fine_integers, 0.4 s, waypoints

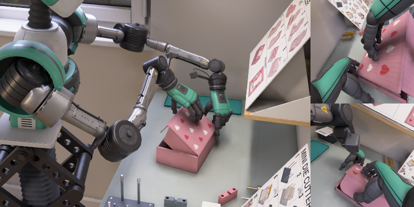R 469 131 930, 3 24 -97, 96 -29 -4, 64, tips 15 8 125, 21 84 125, 4 89 125, -13 87 122, -27 83 109. L 558 160 856, -26 5 -96, -41 90 16, 72, tips 15 13 123, 15 -105 124, 6 -43 75, -10 -40 66, -21 -39 60. Base. Camera 369 -1211 1704, 0 88 -48, 100 2 2
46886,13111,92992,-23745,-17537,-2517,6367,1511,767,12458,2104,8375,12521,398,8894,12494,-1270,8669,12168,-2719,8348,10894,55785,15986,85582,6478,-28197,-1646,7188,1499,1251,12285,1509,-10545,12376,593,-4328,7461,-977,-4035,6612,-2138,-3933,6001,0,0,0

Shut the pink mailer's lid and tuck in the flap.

46367,13252,91916,-24675,-18861,-4893,4049,1541,1502,12456,2104,7864,12521,392,8139,12499,-1268,8524,12168,-2719,8048,10894,55734,16006,85646,6490,-28205,-1628,7140,1504,1270,12319,1540,-10478,12403,594,-4327,7457,-980,-4039,6625,-2111,-3895,6031,-11,0,-3
